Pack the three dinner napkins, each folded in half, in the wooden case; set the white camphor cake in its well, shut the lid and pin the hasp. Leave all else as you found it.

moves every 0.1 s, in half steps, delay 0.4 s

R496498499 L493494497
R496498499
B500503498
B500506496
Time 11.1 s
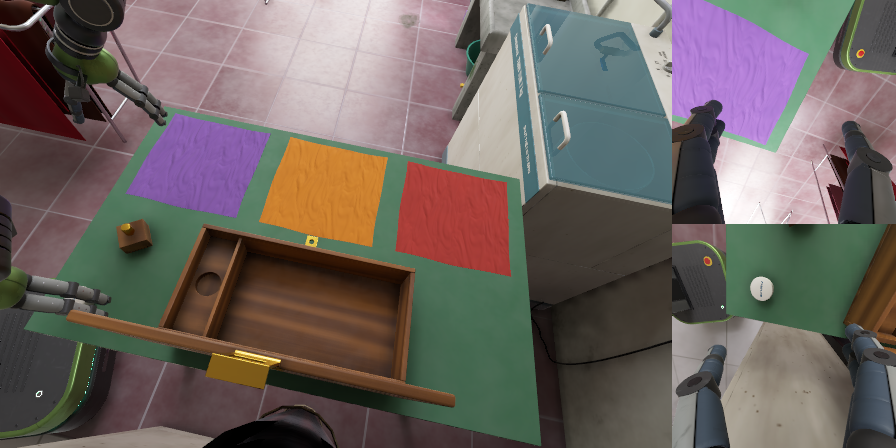C562 R403631280500600500600500510126t500425646i512574647m488574647e342546256 L403630374500600500400500490126t500575645i512426647m488426647e348528361

B500510493
B500512492
B501516490
B501518488
L492496500 B501521485
B500524484
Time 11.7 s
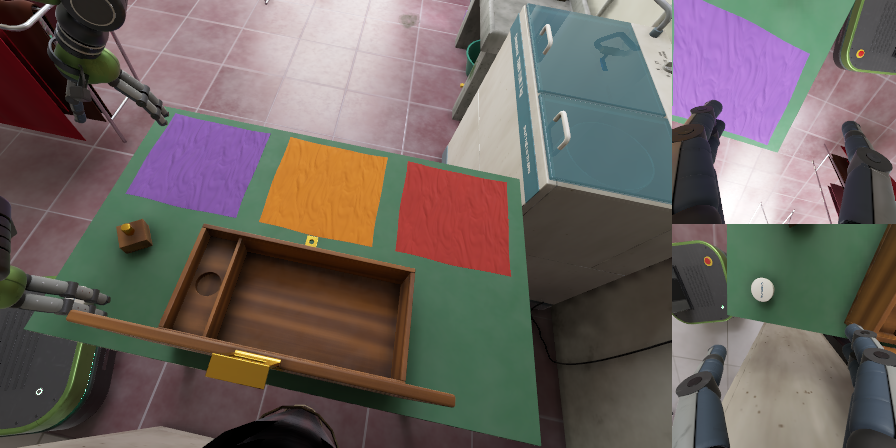C562 R402631281500600500600500508126t500425646i512574647m488574647e341546259 L404630374500600500400500492126t500575645i512426647m488426647e349528363

B501527482
B501530480
B501533478
B501536476
B502538474
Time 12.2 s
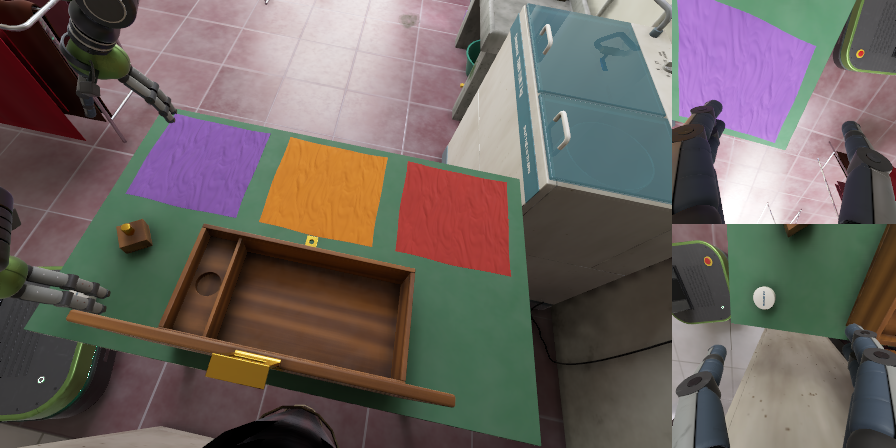C562 R401631284500600500600500504126t500425646i512574647m488574647e339546264 L407630377500600500400500496126t500575645i512426647m488426647e351528368

B502541472
B502543471
B502546469
B502548468
B502551466
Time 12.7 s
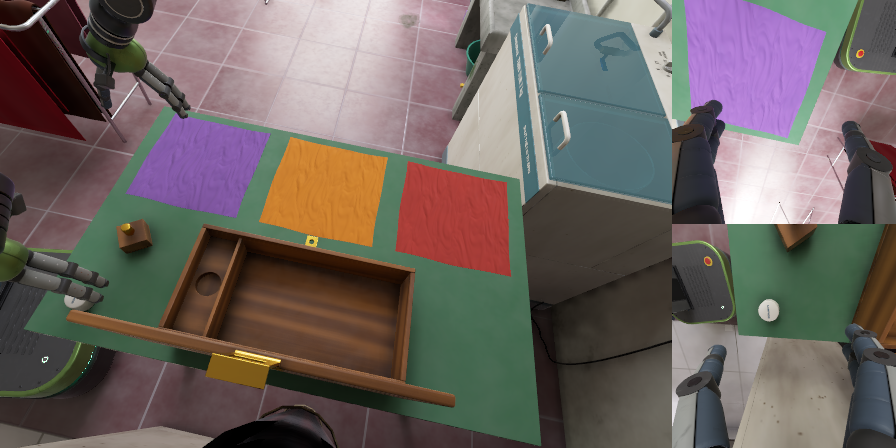C562 R399631290500600500600500495126t500425646i512574647m488574647e336546274 L413630382500600500400500505126t500575645i512426647m488426647e356528377

B502552465
B503555463
B503557462
B503559460
B503560459
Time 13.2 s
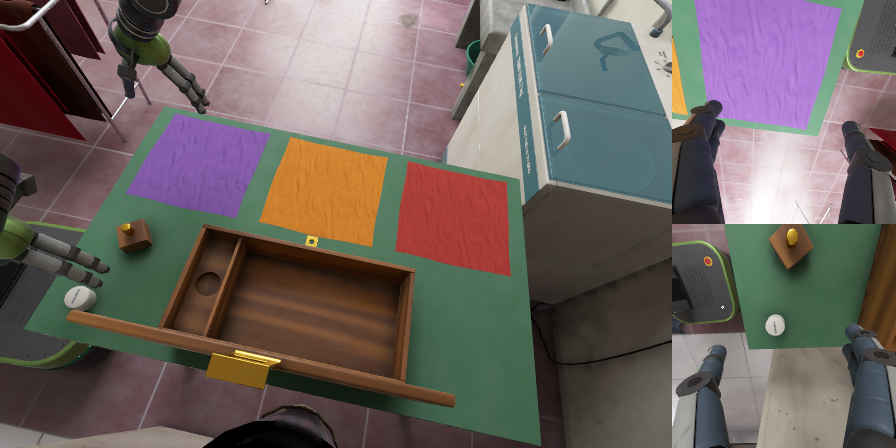C562 R398631299500600500598500482126t500425646i512574647m488574647e333546293 L423630388500600500402500518126t500575645i512426647m488426647e367528392

B504562458
B504564458
R497498500 B503565456
B503566455
B504568454
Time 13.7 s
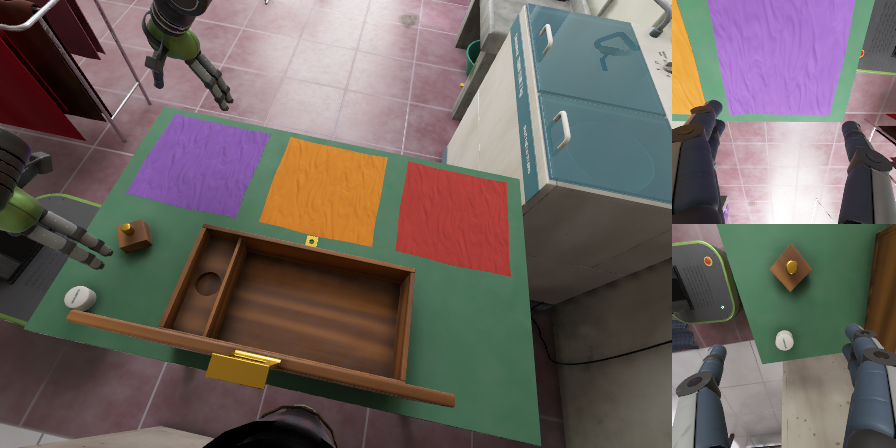C562 R397631309500600500595500468126t500425646i512574647m488574647e333546312 L436630394500600500405500532126t500575645i512426647m488426647e381528405

B505569454
B504570453
B504571452
B504572452
B505572451
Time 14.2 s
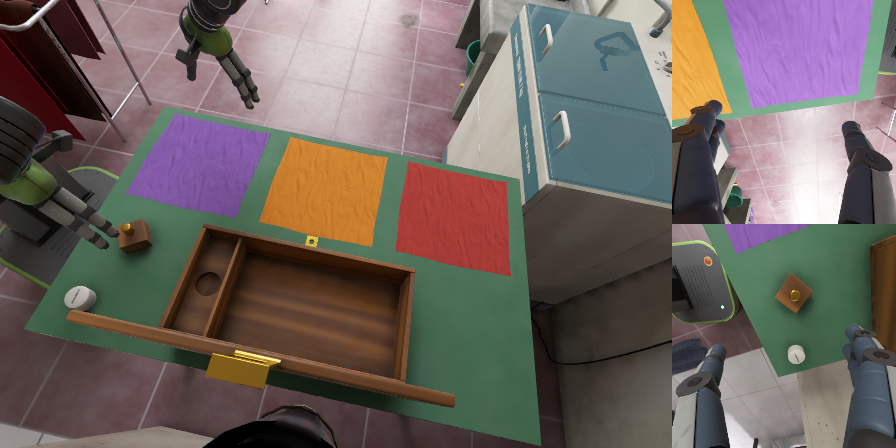C562 R399631320500600500588500453126t500425646i512574647m488574647e335546334 L450630398500600500412500547126t500575645i512426647m488426647e398528418

B505572451
B504573451
B504573451
B504573450
B505573450
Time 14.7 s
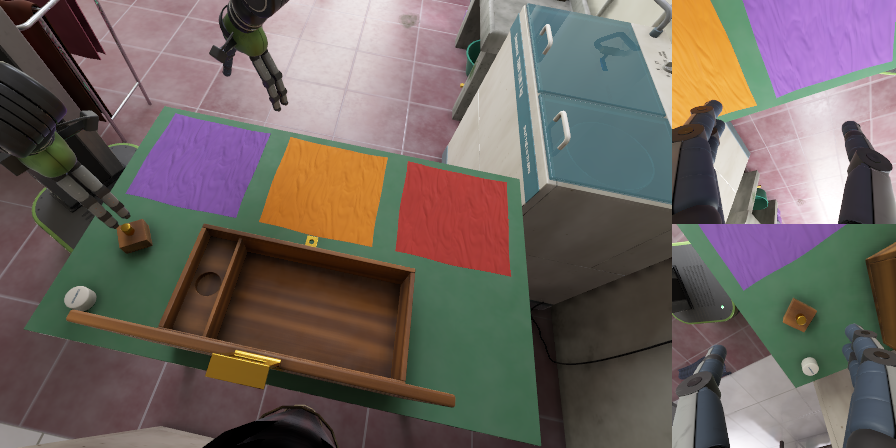C562 R402631331500600500580500440126t500425646i512574647m488574647e340546352 L465630399500600500420500560126t500575645i512426647m488426647e414528427

B505574451
B505573451
B504572451
B504572452
B504572452
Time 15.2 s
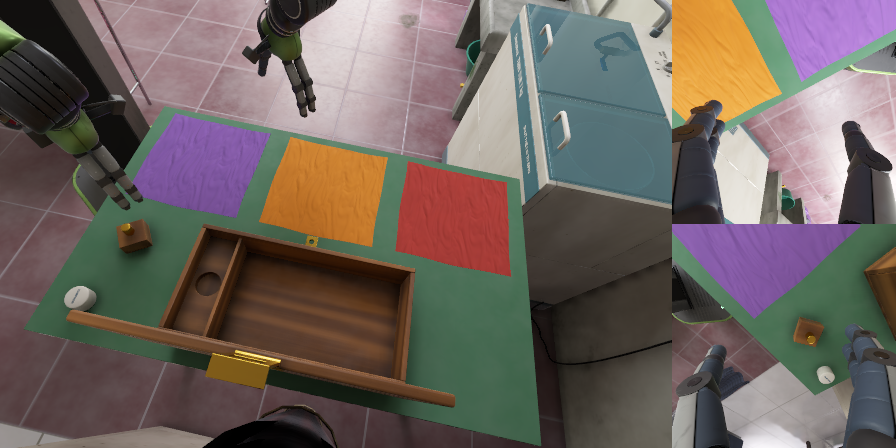C562 R408631343500600500566500425126t500425646i512574647m488574647e353546378 L483630398500600500433500575126t500575645i512426647m488426647e441528435

B504570453
B504569453
B504568454
B504567454
B504566456
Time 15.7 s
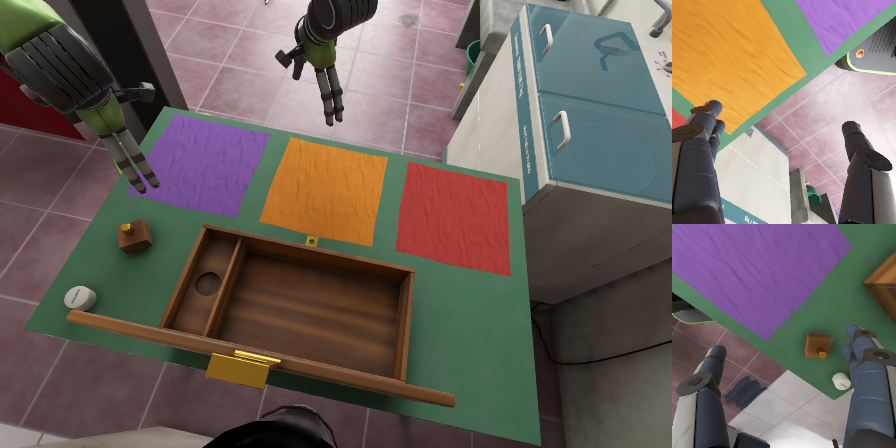C562 R415631353500600500552500415126t500425646i512574647m488574647e367546397 L499630394500600500448500585126t500575645i512426647m488426647e464528438

B504565457
B503563457
B503561458
B503560460
B503558462
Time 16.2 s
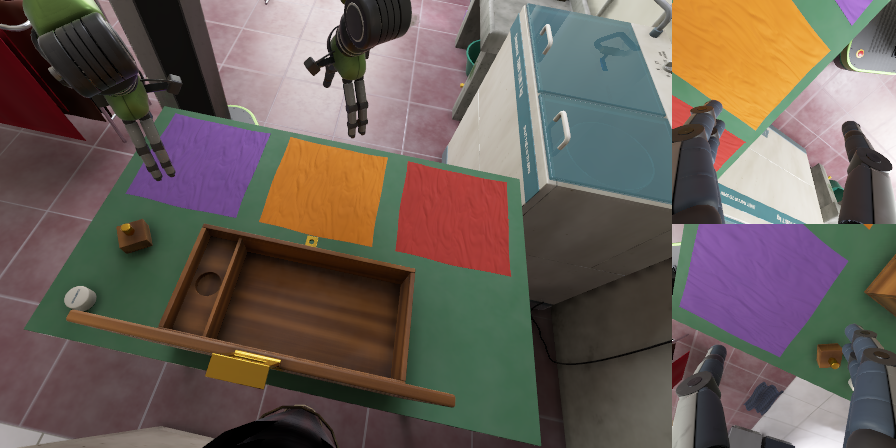C562 R424631361500600500538500407126t500425646i512574647m488574647e383546412 L513630387500600500462500593126t500575645i512426647m488426647e485528436

B503556462
B503553464
B503551465
B502549467
B502547468
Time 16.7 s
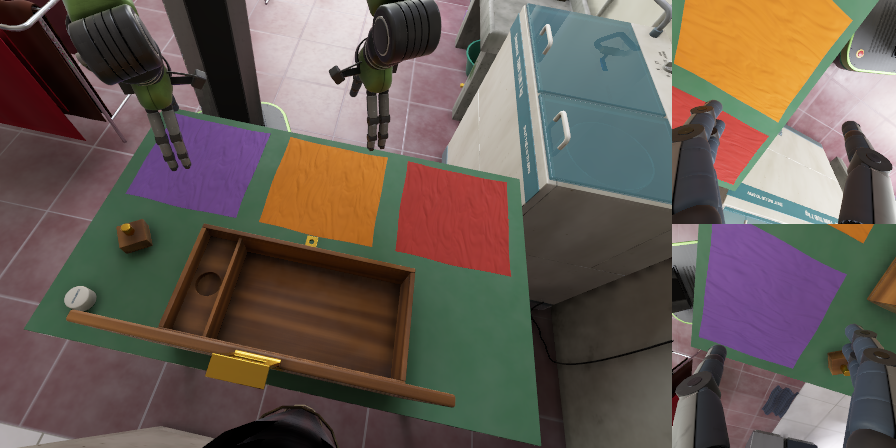C562 R431631366500600500525500403126t500425646i512574647m488574647e396546421 L523630381500600500474500597126t500575645i512426647m488426647e500528433

B502545470
B502542472
B501540473
B501537475
B501534477
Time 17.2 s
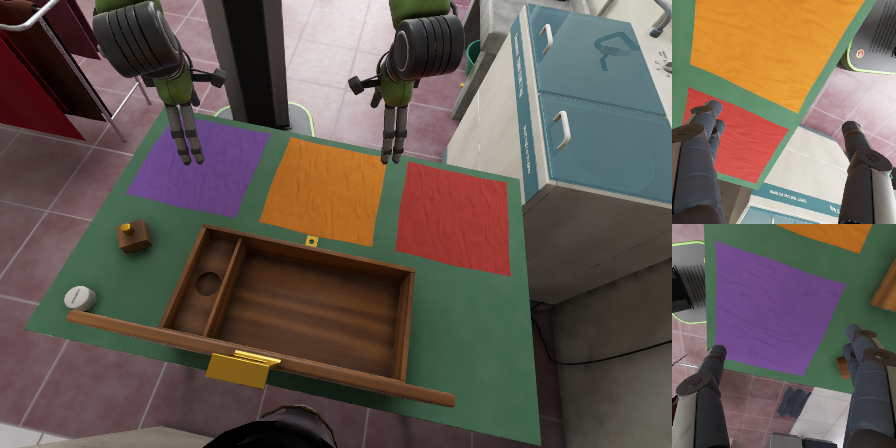C562 R439631370500600500512500401126t500425646i512574647m488574647e414546430 L532630372500600500488500599126t500575645i512426647m488426647e518528427

B501531479
B501529481
B501526483
B501523485
B501519486
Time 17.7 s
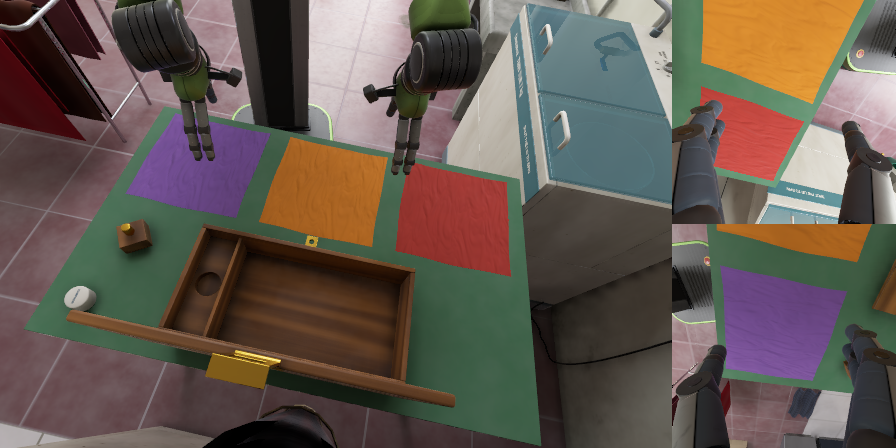C562 R445631372500600500504500400126t500425646i512574647m488574647e425546434 L538630367500600500496500600126t500575645i512426647m488426647e529528422

B500517488
B500514491
B500511493
B501507495
B500504497
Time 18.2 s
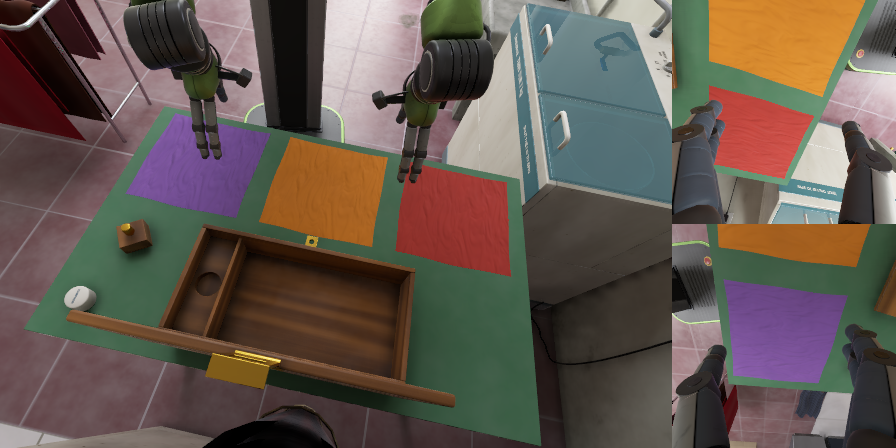C562 R449631373500600500498500400126t500425646i512574647m488574647e432546436 L541630362500600500502500600126t500575645i512426647m488426647e535528418

B501503499
B503506498
B508512496
B514521493
B520529492
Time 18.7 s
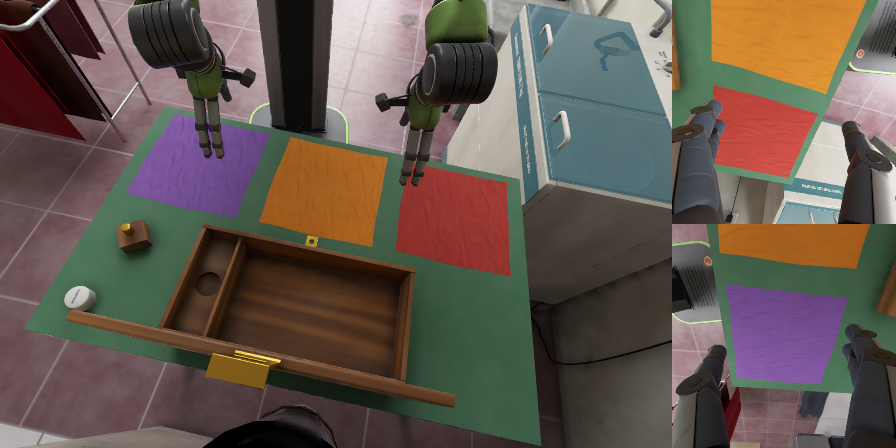C562 R450631374500600500497500400126t500425646i512574647m488574647e434546437 L542630361500600500503500600126t500575645i512426647m488426647e537528417

B525537490
B530543488
B534549485
B536553484
B538556483
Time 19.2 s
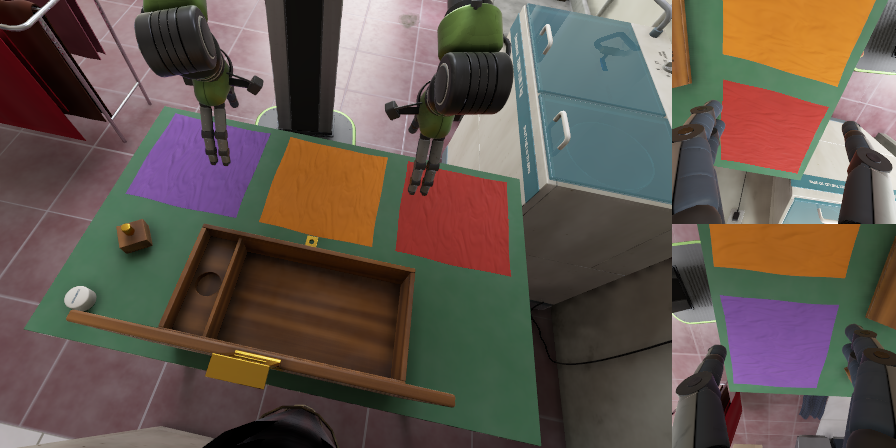C562 R457631366500600500494500400126t500425646i512574647m488574647e443546429 L549630352500600500506500600126t500575645i512426647m488426647e546528408

B540558483
B541559482
B541559482
B540557482
B538555484
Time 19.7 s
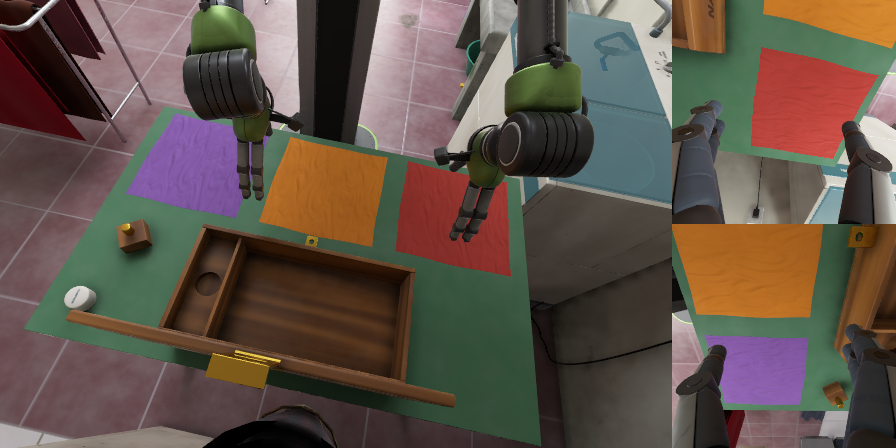C562 R473631349500600500489500401126t500425646i512574647m488574647e460546415 L564630330500600500511500599126t500575645i512426647m488426647e562528389

B536552485
B532547486
B528541487
B523534490
B519528492
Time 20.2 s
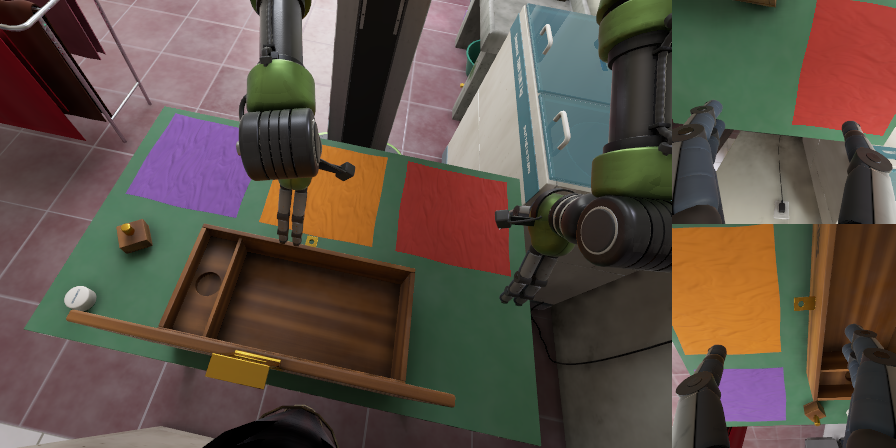C562 R494631325500600500482500402126t500425646i512574647m488574647e487546391 L583630300500600500518500598126t500575645i512426647m488426647e586528357

B514520494
B508512496
hold
hold
hold
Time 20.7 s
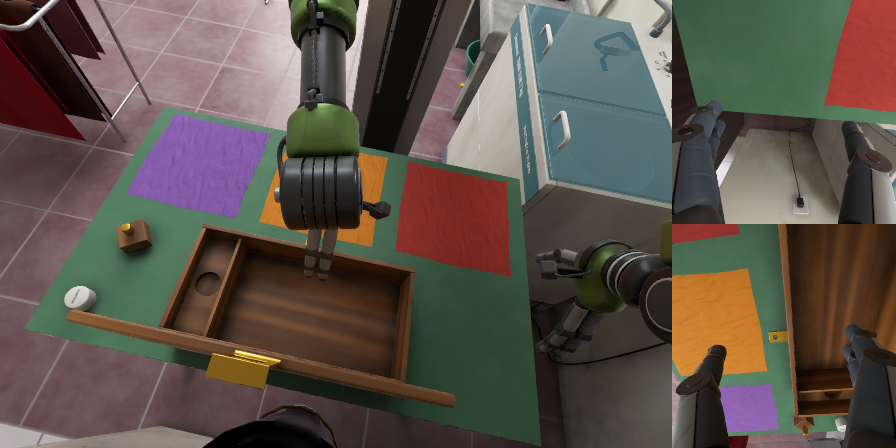C562 R503631313500600500479500402126t500425646i512574647m488574647e498547379 L592631284500600500521500598126t500575645i512426647m488426647e596528341

hold
hold
hold
hold
hold
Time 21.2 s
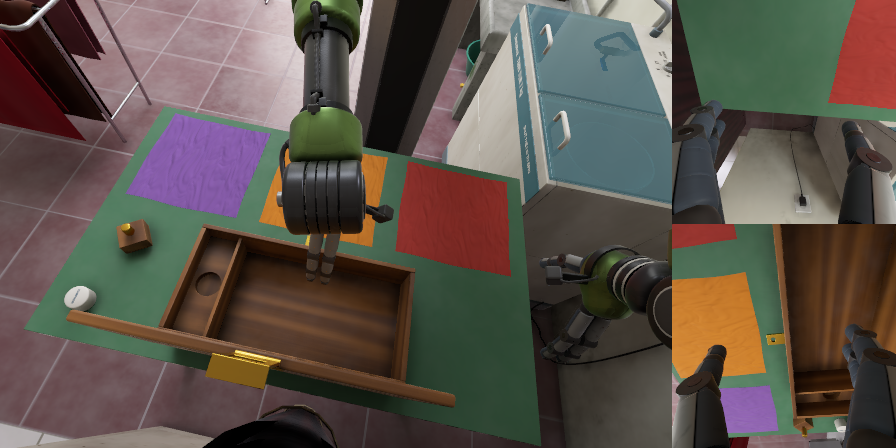C562 R503631313500600500479500402126t500425646i512574647m488574647e499546378 L591630284500600500521500598126t500575645i512426647m488426647e597528340

hold
hold
R503490489490490495500t500506500i500494500m500494500 L478492513499512505500t500493500i500507500m500507500e493546532
R506482471480480486500t500512500i500488500m500488500 L458490516499524510500t500488500i500512500m500512500e486568550
R510474454472470480500t500511500i500489500m500489500 L436490522499536514500t500488500i500512500m500512500e478572557
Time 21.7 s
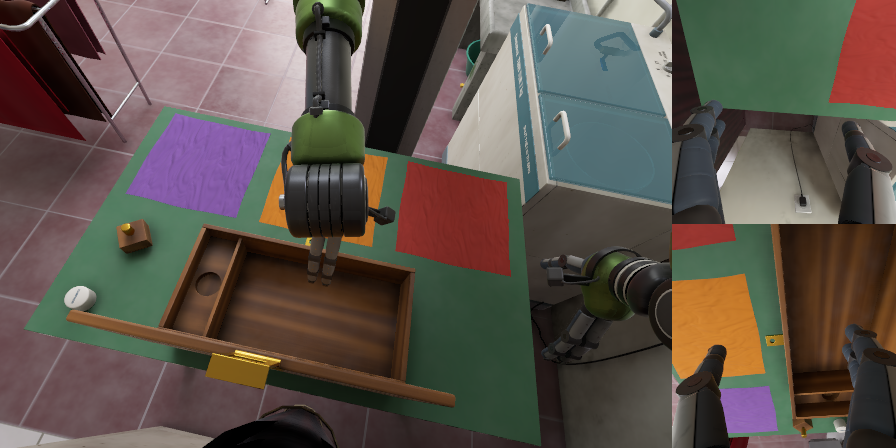C562 R503631312500600500479500402126t500425646i512574647m488574647e499546377 L592630283500600500521500598126t500575645i512426647m488426647e597528340

R511468449465462477500t500511499i500490499m500490499 L423488523499546517500t500489500i500511500m500511500e470544539
R512460446460454475500t500511499i500489499m500490499 L407488523498554520500t500489500i500511500m500511500e464524529
R511452449456446477500t500511500i500489500m500489500 L396488525498562524500t500489500i500511500m500511500
R512444453452440478500t500502500i500498500m500498500 L390488531497566525500t500499500i500501500m500501500
R512436462449434482500t500512501i500491501m500491501 L385484538498572527500t500490500i500507500m500507500
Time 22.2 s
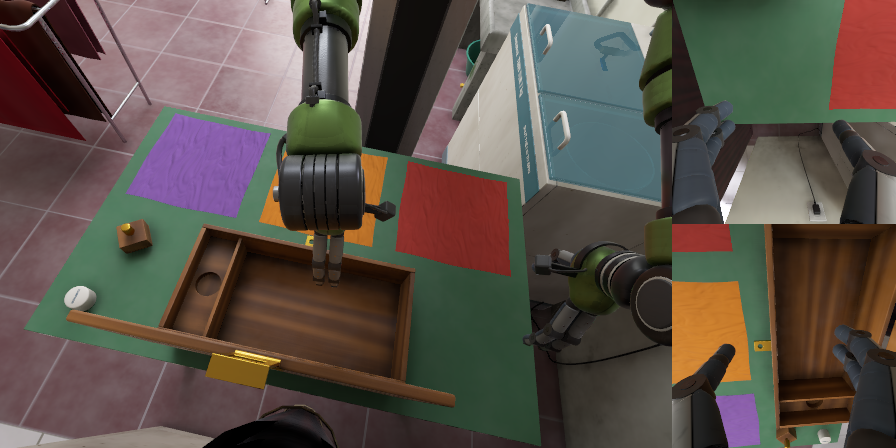C562 R505628306510599487492488401105t500438646i512561647m488561647e498548380 L583629286493600501538502593104t500562646i512440647m488440647e594540348

R511432475449428484500t500504500i500496500m500496500 L381482551498578527500t500496500i500504500m500504500
R508426490447420490500t500510500i500492500m500492500 L380474560496586528500
R505424509448414494500t500499500i500500499m500499500 L378468573496592528500t500493500i500506500m500506500
R499426529447408501500t500498500i500501500 L384462586495596526500t500500499i500500499m500500499
R494430548450404509500 L391454598492600526500
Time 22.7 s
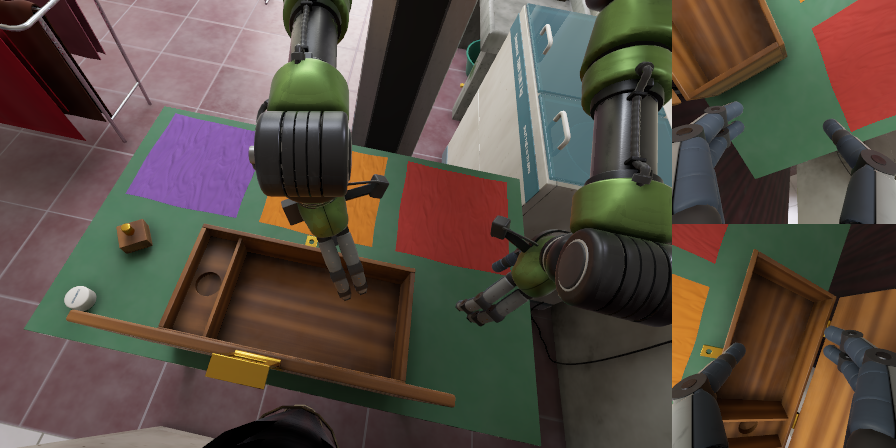C562 R508616295536587466529455416079t500452646i512548647m488549647e497554387 L560627292477597507576514564081t500549646i512451647m488451647e586546356

R486436569452400517500 L403448607491604524500i500498500m500498500
R480444587456400524500 L415444612487608522500t500502500
R470452602460402531500 L428440613485608518500
R463460613464406538500 L441436612483608515500
R454464618470410544500 L457434607481606511500
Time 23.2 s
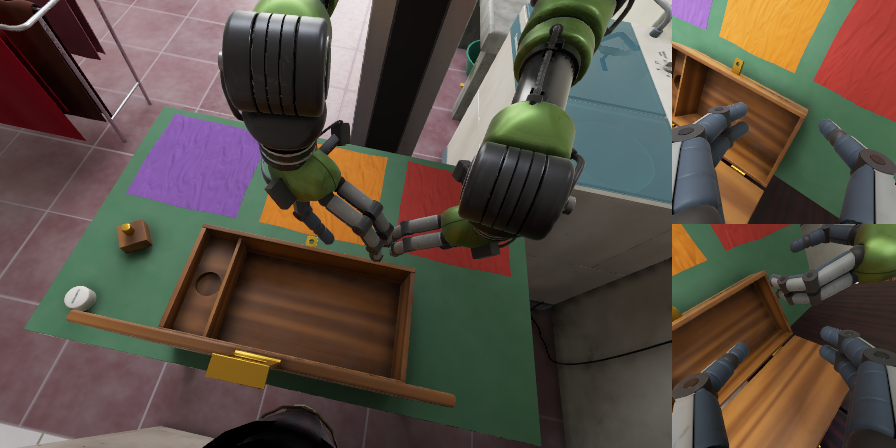C562 R508601301558575468569434472079t500451646i512548647m488547647e495562399 L535619310469592522595532500079t500548645i512452646m488452646e579556372

R449468621475414548500 L469432600479602508500
R446472619480420549500 L482432590475596506500
R445474617485428549500 L490432581474590504500
R444474613489434548500 L497432569472584503500
R446472607494440548500 L501434560471576501500
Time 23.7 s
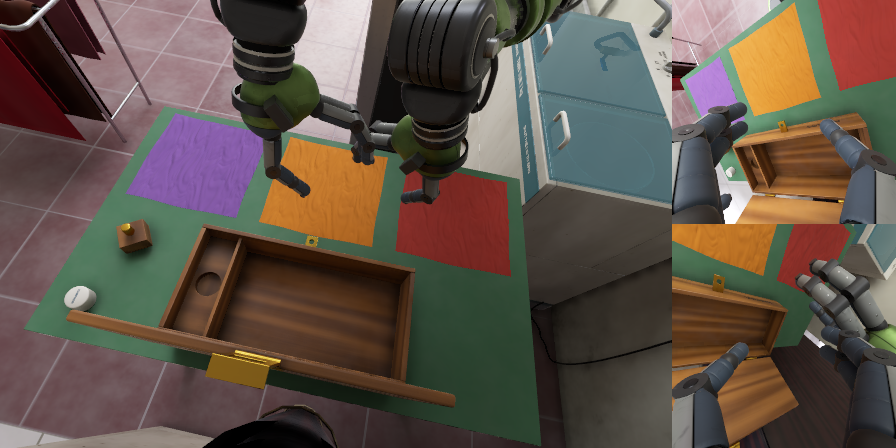C562 R500592324552584487581456540080t500451646i512548647m488547647e496569418 L523606333481593531563536431080t500549645i512452647m488452647e580564390

R448470599496446547500 L506434552469570500500
R449468594499452545500 L509436546468564498500
R451466590500456542500 L510434540468558498500
R457468580501462537500 L510440532470550497500
R474478553501476525500 L508460521480532498500
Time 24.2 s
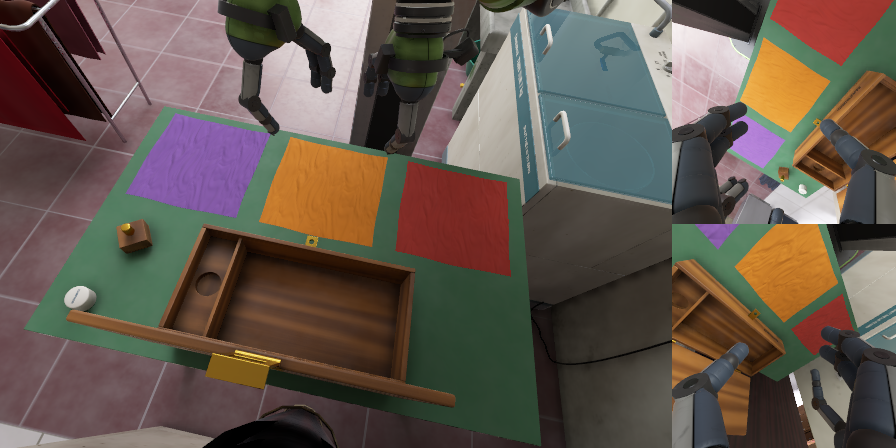C562 R487587347523597498562487578080t500451646i512548647m488547647e498572437 L522592347495598517510518402080t500549645i512452647m488452647e585569403

R488488526501488513500
hold
L502498499
hold
L501498502
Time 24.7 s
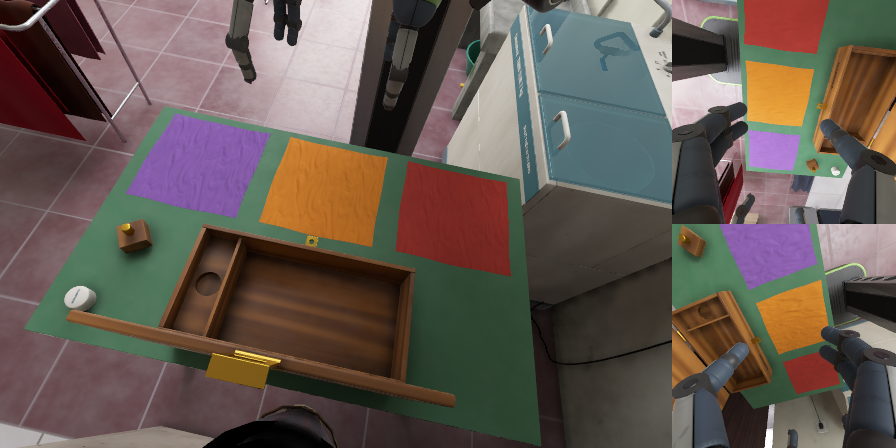C562 R479582362500600500543500590080t500451646i512548647m488547647e500572449 L524581352500600500479500402080t500549645i512452647m488452647e590570409

hold
R503498505
R506498506 L503498505
L503498505
R505498504
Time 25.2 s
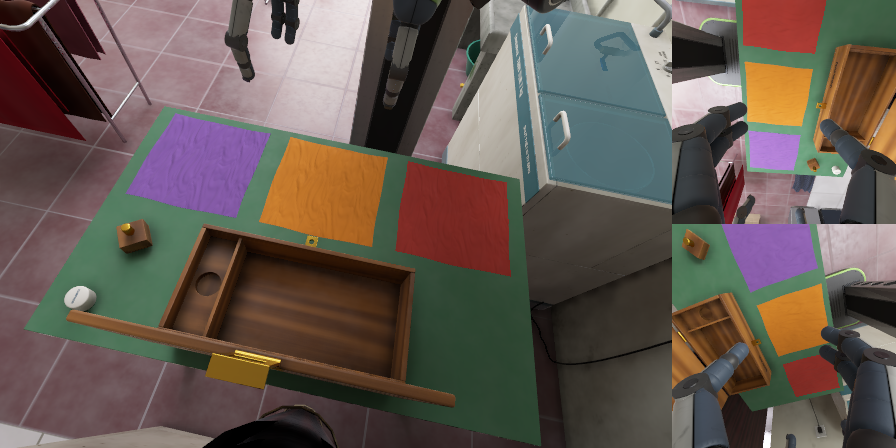C562 R478582361500600501543500590080t500451646i512548647m488547647e500572448 L524581352500600500479500402080t500549645i512452647m488452647e590570408

L502498503500502500500
hold
R501498502
hold
R501500502 L501502502
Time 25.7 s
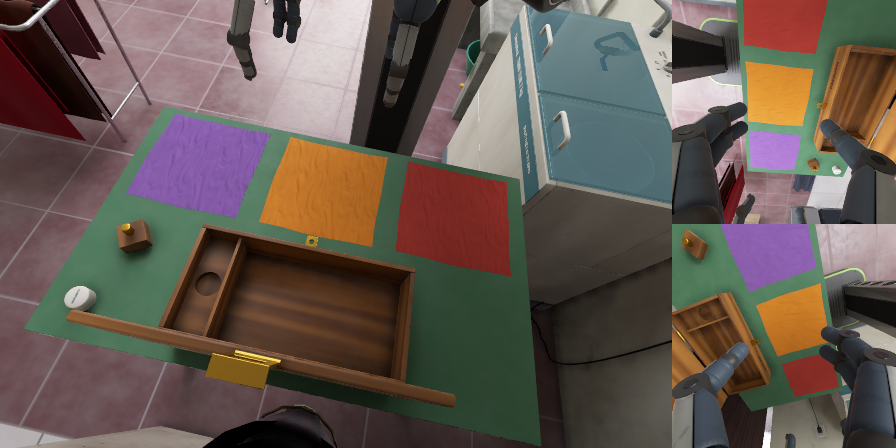C562 R479582362500600501543500590080t500451646i512548647m488547647e500572449 L524581352500600500479500402080t500549645i512452647m488452647e590570409

R501506502e500506500 L501508502e500506500
R501516502e500516500 L503516501e500516500
R501528502e500530500 L504528502e499530498
R501540502e499542498 L504538502e499542498
R503550501e500550500 L501550502e500550500
R503558501e500552504 L501560502e503554501
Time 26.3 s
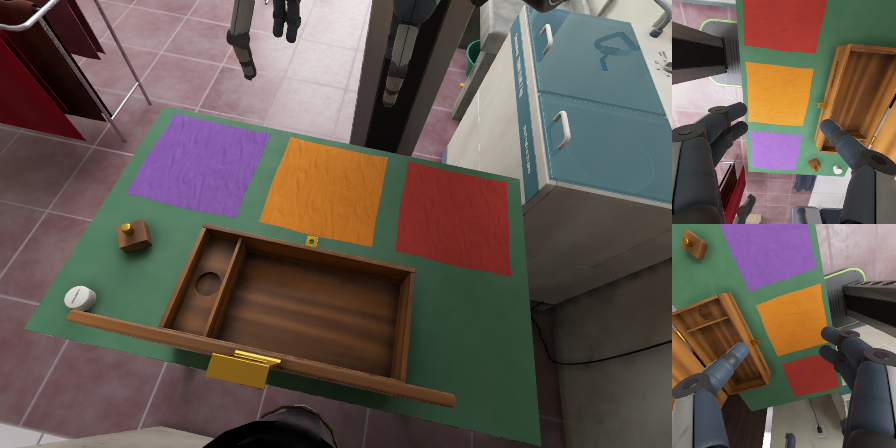C562 R479582362500600500543500590080t500451646i512548647m488547647e500573449 L524582352500600500478500402080t500549645i512452647m488452647e590571409

R504562502e501552506 L501564502e504554502
R502558503e501552506 L502560503e503554501
R502554503e501552502 L502554503e500554500
R501552502e500554500 L501550502e499554498
R501552502e500554500 L501552502e499554498
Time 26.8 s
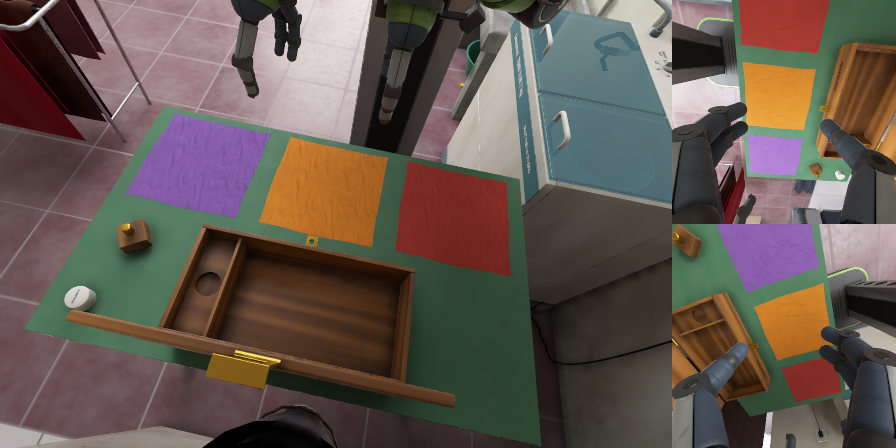C562 R479592362500600500543500590080t500451646i512548647m488547647e500583450 L524592352500600500478500402080t500549645i512452647m488452647e590581409

R501554502e500554500 L503554501e500554500
R501552502e500554500 L503552501e500554500
R501554502e500554500 L503554501e500554500
R501552502e500554500 L501550502e499554498
R501550502e499554498 L501550502e497554499
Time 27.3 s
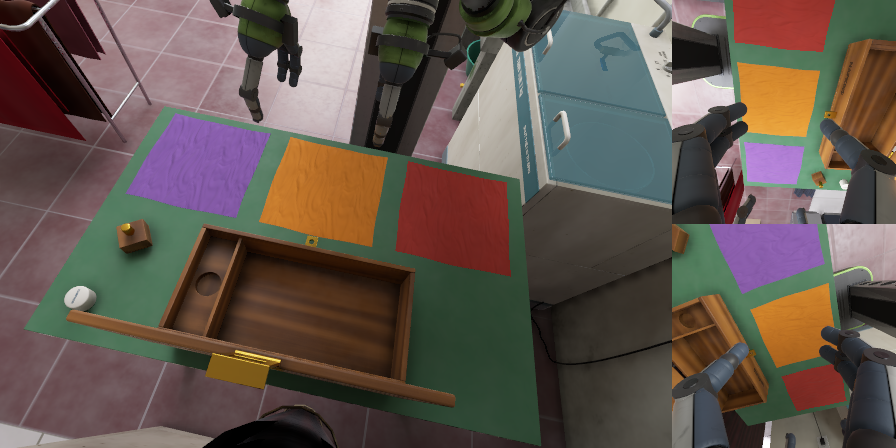C562 R479603362500600500543500590080t500451646i512548647m488547647e500592450 L524602352500600500478500402080t500549645i512452647m488452647e591590409

R504550502e500554500 L501550502e499554498
R503552501e500554500 L501554502e500554500
R503552501e500554500 L501552502e500554500
R501552502e500554500 L502554503e500554500
R501552502e500554500 L502552503e500554500
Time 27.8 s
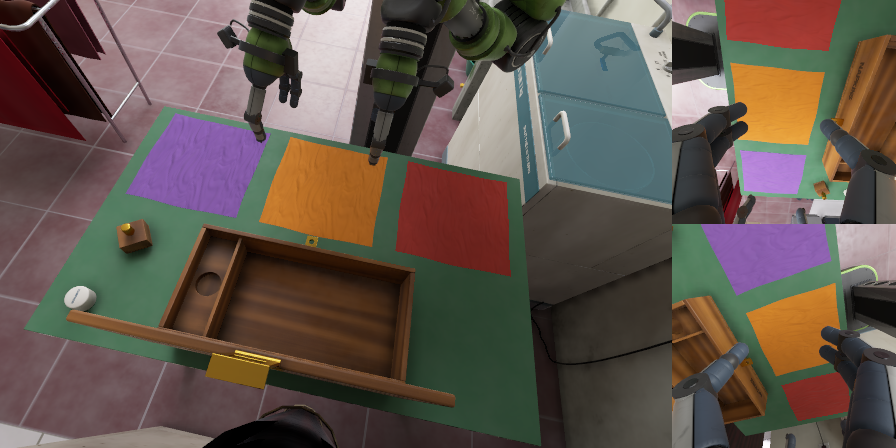C562 R479615362500600500543500590080t500451646i512548647m488547647e500605450 L524615352500600500478500402080t500549645i512452647m488452647e591604409

R501552502e500554500 L501552502e500554500
R501550502e500554500 L501550502e499552498
R501552502e500552500 L501552502e499552498
R501550502e500552500 L503552501e499552498
R501550502e500552500 L503550501e499552498
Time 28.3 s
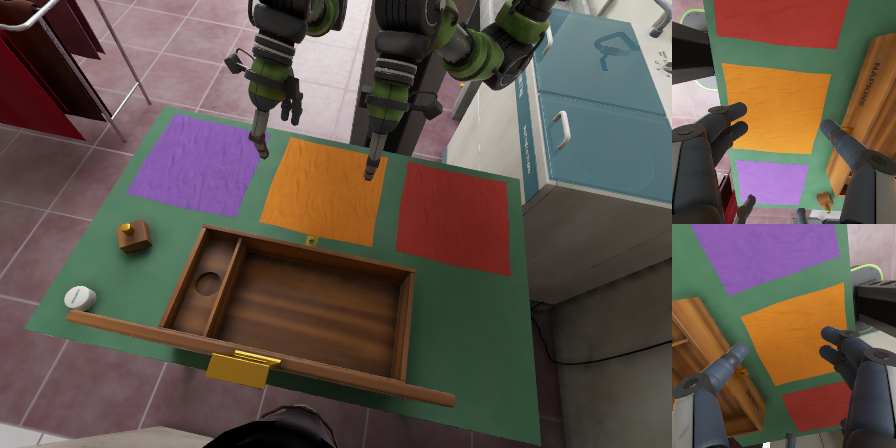C562 R479625362500600500543500590080t500451646i512548647m488547647e500614450 L524625352500600500478500402080t500549645i512452647m488452647e591613409

R501550502e500552500 L503550501e499552498
R501548502e499552498 L501548502e499552498
R503544501e500552496 L501544502e496552498
R503536501e499552491 L501536502e492550495
R503526501e498540492 L501526502e493536497
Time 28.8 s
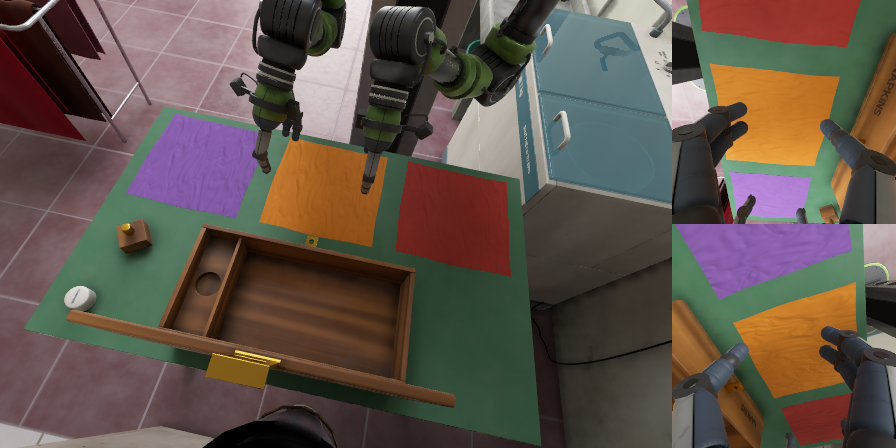C562 R479638362500600500543500590080t500451646i512548647m488547647e500627450 L524637352500600500478500402080t500549645i512452647m488452647e591626409

hold
R501504502
hold
hold
R506516510500498500500 L508518509
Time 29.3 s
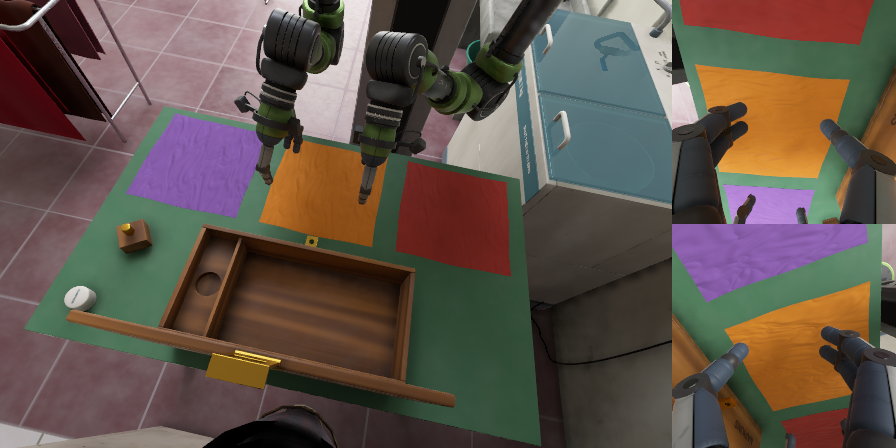C562 R479646362500600501543500590080t500451646i512548647m488547647e500637449 L524645352500600500478500402080t500549645i512452647m488452647e590635409

R511534519 L512536516
R516552527500496500500 L517556525
R517560532500496500500 L518564526
R516562530500496500500 L517564525
R513558522500496500500 L514558520
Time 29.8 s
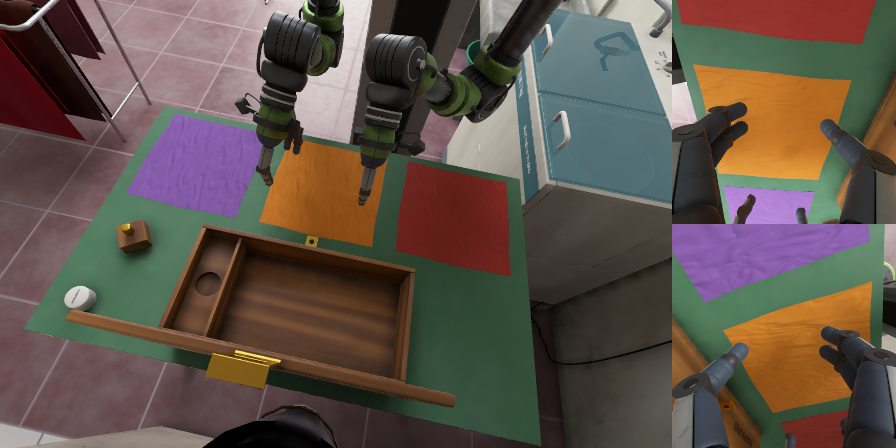C562 R479647362500600501543500590080t500451646i512548647m488547647e500636451 L524647353500600500478500402080t500549645i512452647m488452647e592635410

R508548514 L509548511
R504538507 L506538506
R504526502 L501526502
R504516500498498501500 L501516502
R509508499500496500500
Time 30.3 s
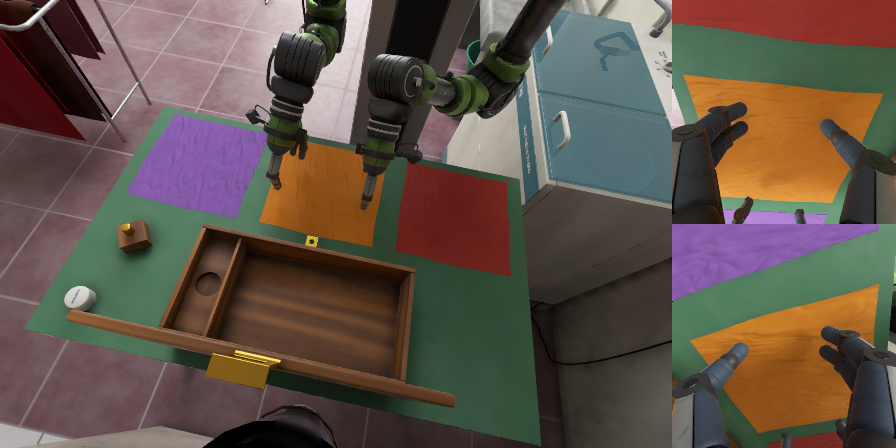C562 R482658368500600501540499591080t500451646i512548647m488547647e502635462 L527658357500600500478500402080t500549645i512452647m488452647e599636415

R512506500
R511506498499496498500m500501500
L500504500500500500500
hold
Rt500500499m500502500 L501504502
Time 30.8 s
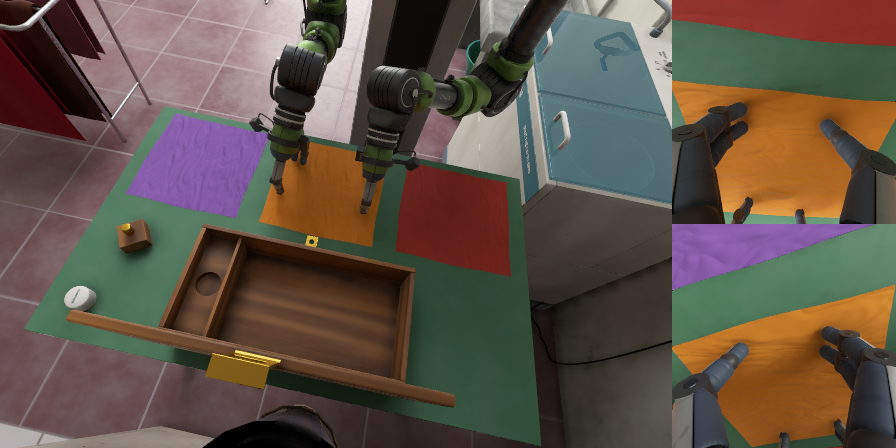C562 R483663368500600501539500592079t500451646i512548647m488547647e502634465 L527663358500600500478500402080t500549645i512452646m488452647e601637416

hold
hold
Rt500508500i500491500m500492500 Lt500491500i500508500m500508500
Rt500513500i500488500m500488500 Lt500488500i500512500m500512500
Rt500513500i500488500m500488500 Lt500488500i500512500m500512500
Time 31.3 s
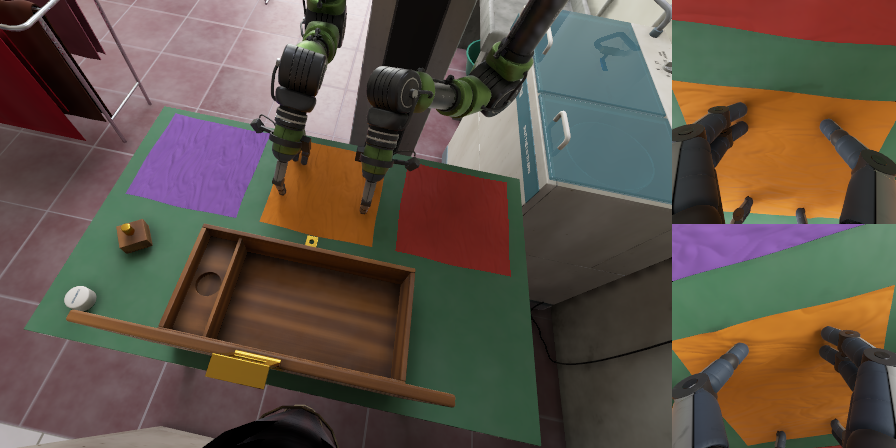C562 R484663368500600501537499593079t500451645i512548646m488547646e502634465 L527663358500600501478501402080t500549645i512452646m488452647e601637416

R503504501498502501500t500513500i500488500m500488500 Lt500488500i500512500m500512500
Rt500512500i500488500m500488500 Lt500488500i500512500m500512500
Rt500512500i500488500m500488500 Lt500488500i500512500m500512500
R499506498t500512500i500488500m500501500 Lt500488500i500512500m500512500
Rt500510500i500488500m500502500 Lt500488500i500512500m500512500
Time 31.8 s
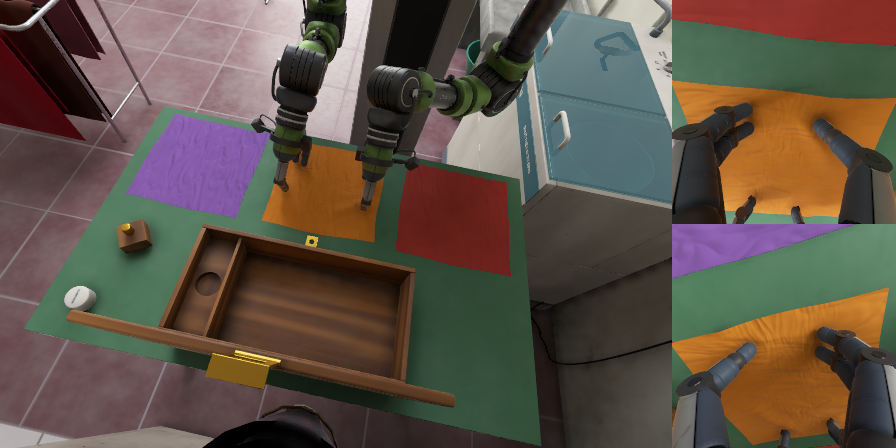C562 R484663368500600501537499593061t500464645i512542646m488540647e502634465 L527663358500600501478501402061t500539645i512460647m488461647e601637416

Rt500504500i500500499 Lt500489500i500512500m500513500
Rt500500499i500499500m500498500 Lt500494500i500506500m500501500
Rt500505498i500494499m500493499 Lt500496500i500505500m500500499
Rt500510497i500488499m500488499 Lt500494498i500504499m500508498
Rt500513496i500486498m500485498 Lt500489496i500508497m500513497
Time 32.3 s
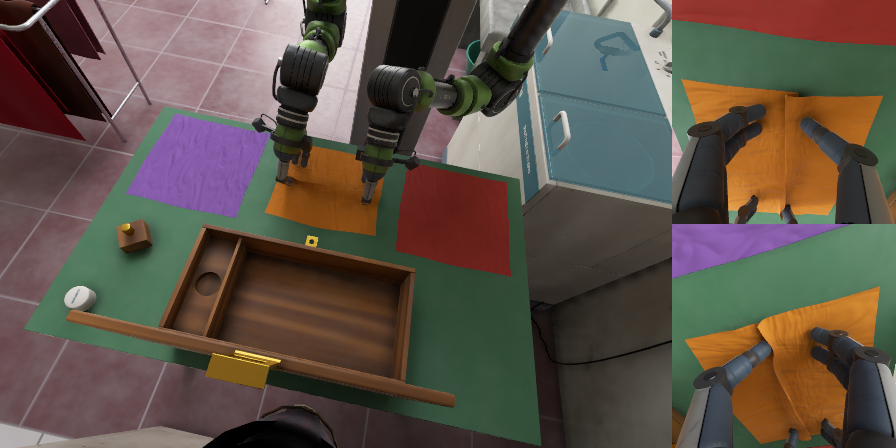C562 R484663368500600501538499593042t500478645i512537647m488538647e502634465 L527663358500600501478501402034t500524646i512476647m488469648e601637416

Ri500485498 L502506499t500485494i500512496m500516497
Rt500507497i500485498m500490498
Rt500506499i500486498m500494499 Lt500492497i500508498m500508498
Ri500487499m500495500 Lt500497500i500504500m500505499
Rt500504500i500489499m500496500 Lt500502502i500500501m500501500
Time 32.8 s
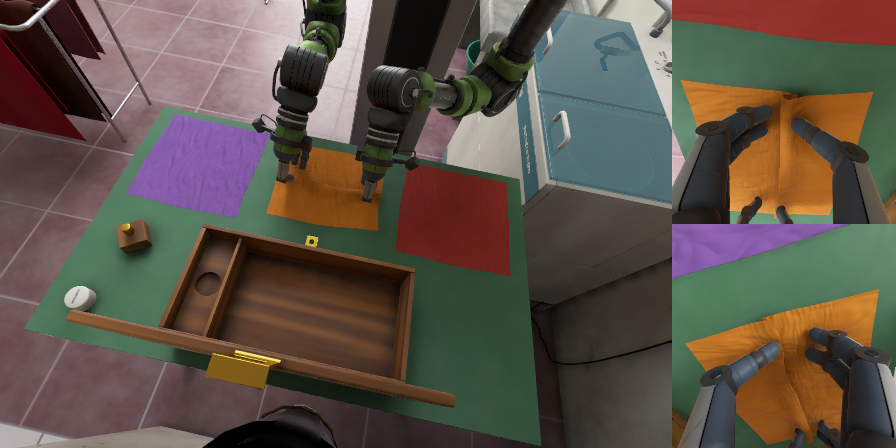C562 R484663368500600501538499593022t500490641i512533646m488526645e502634465 L528664358500600501478501402013t500512642i512484645m488479645e601637416

Rt500486506i500505502m500500503 Lt500504503m500498501
Rm500500503 Lt500504503i500498502m500497502
Rt500487504i500500502m500499502 Lt500504503i500497502m500496502
Rt500493501i500492501 Lt500504502
Rt500494501i500489501 Lt500503502
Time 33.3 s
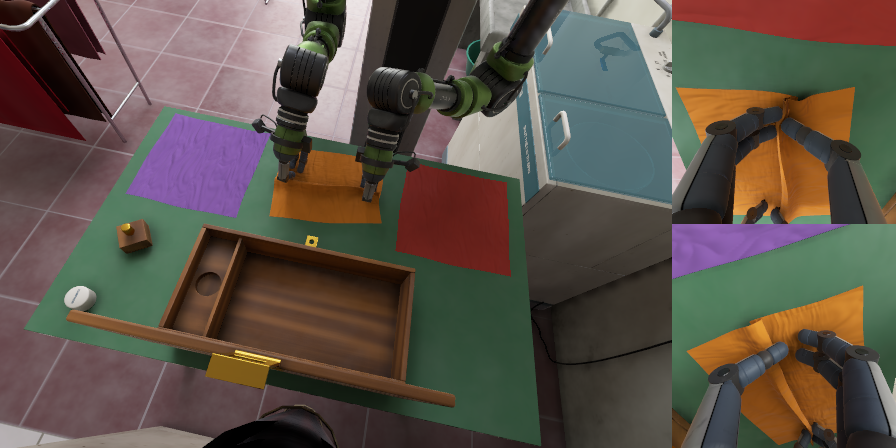C562 R484664368500600501538499593011t500494641i512523645m488519645e502634465 L528664358500600501478501402002t500507642i512490644m488485644e601637416

R500500500t500495501i500489500 L500500500m500498501
Rt500496501i500489500
Rt500497501i500489499
Rt500500501i500491499
Ri500491498
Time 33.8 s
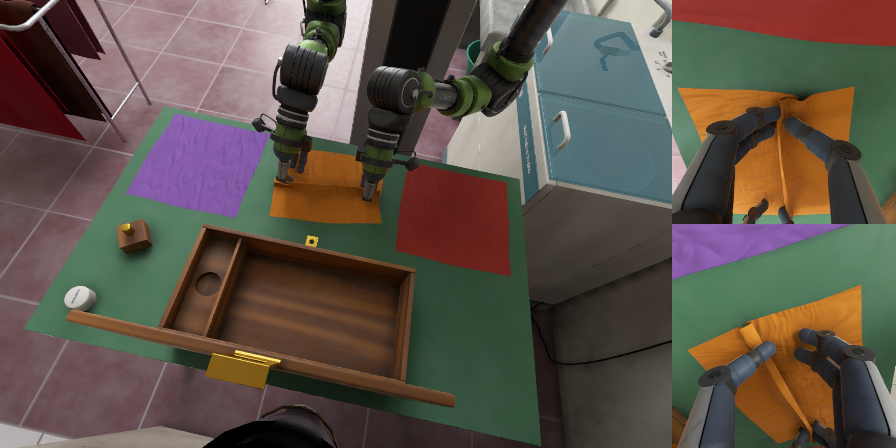C562 R484663368500600501538499593023t500480645i512523648m488518647e502634465 L528663358500600500478500402006t500510644i512489645m488483645e601637416

Rt500501500i500493498 Lt500496500i500507499m500505501
Ri500502499 Lm500506500
Rt500500499i500506500 Li500507499
Lm500508499
Lm500508499
